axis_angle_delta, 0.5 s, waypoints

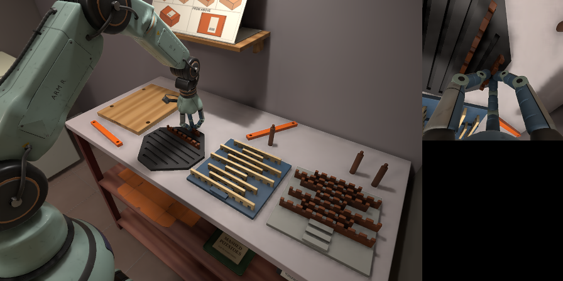R 560 75 894, 7 4 -100, 99 -9 7, 3, tips 0 -12 147, 5 5 146, -7 5 145. Camera -14 -470 1455, 61 48 -63, 60 -80 -3

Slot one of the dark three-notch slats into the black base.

position: 0.3 -0.1 -0.5; rotation: -0.11 0.99 -0.09 4.8; gripper: 0.0; thumb: 0.0 0.8 -0.3; index: -0.6 -0.6 -0.4; middle: 0.6 -0.4 -0.3
